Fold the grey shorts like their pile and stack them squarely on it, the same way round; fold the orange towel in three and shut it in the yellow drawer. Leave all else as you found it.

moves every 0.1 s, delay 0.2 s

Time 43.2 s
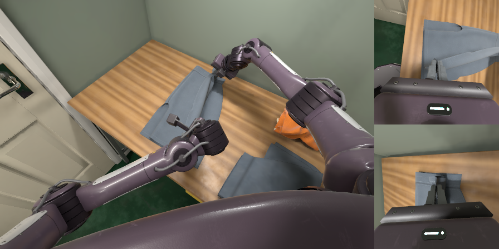C557 R533655424472581551581549468004e574583317 L498639328468583545555477580004e435610266 E486557

R501503499502501505500 L505516494500499506500
R501503498502502505500 L506516495500499506500
R501503498503502506500 L505515495499499506500
R501502498503501506500 L504515495499499506500
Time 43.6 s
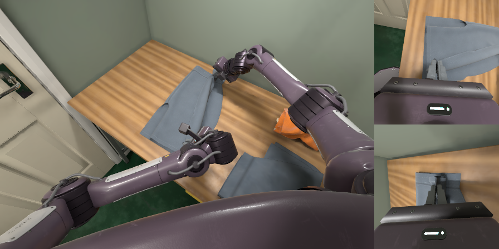C557 R534657424465577554576557468004e576585315 L501648326459579545556483581004e439609269 E486557

R500502498502501506500 L504516495500499506500
R500503498502502506500 L504516495500500506500
R500502498502502505500 L503513496500500505500
L501506497
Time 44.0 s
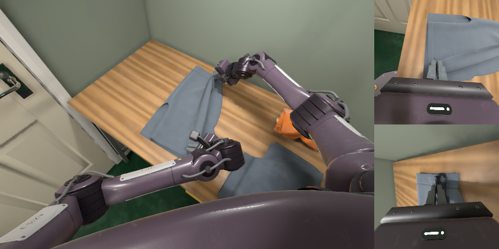C557 R534659424460572557570564468004e577588313 L503654324452576544556489582004e445608270 E486557

R499499499 L499501498
hold
hold
hold
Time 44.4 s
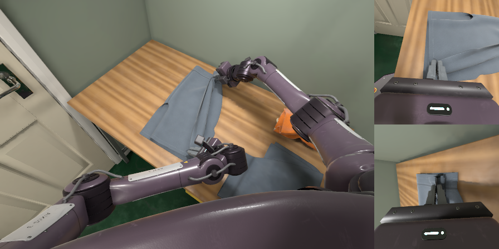C557 R534660424457569559566568468004e578589312 L504659324447573544557491582004e448608270 E486557

hold
hold
R498494500 L495490501500500498500
R496491501501500499500 L491481504500500496500
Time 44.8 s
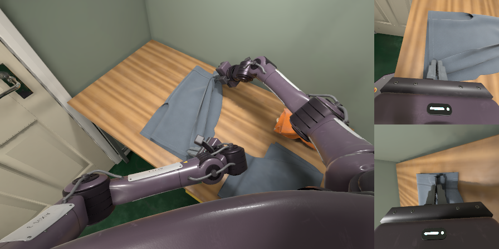C557 R534660424457569559566568468004e578589312 L504659324447573544557491582004e448608270 E486557

R495489502501500498500 L488479505500500495500
R495490501501500498500 L488480505501500495500
R495490501 L489480506501501495500
R495490501502500499500 L489480506501501495500
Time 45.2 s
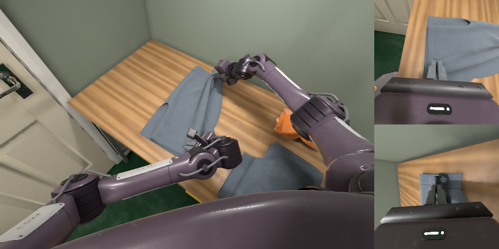C557 R533657425458569559567567469004e578589312 L501652326452576544556488582004e443608270 E486557

R495490502502500499500 L488480506501500495500
R496492502501501499500 L487481507501500495500
R494491502501500499500 L487482507500500495500
R493491501501500498500 L487483507500500496500
